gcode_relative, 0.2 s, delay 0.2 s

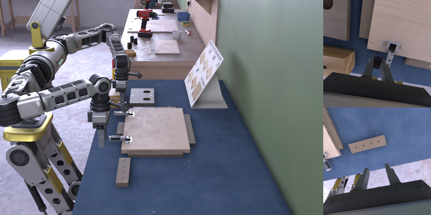R 329 -400 1006, 0 -1 -100, -1 -100 1, 45. L 356 161 918, -1 0 -100, 0 -100 0, 20. Base. Camera 494 -1595 1647, 3 92 -40, 100 -3 1

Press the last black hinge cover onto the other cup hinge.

T2 G91 G1 X-3.2 Y-14.0 Z-5.5 A0.0 B0.0 C0.0 S0.1
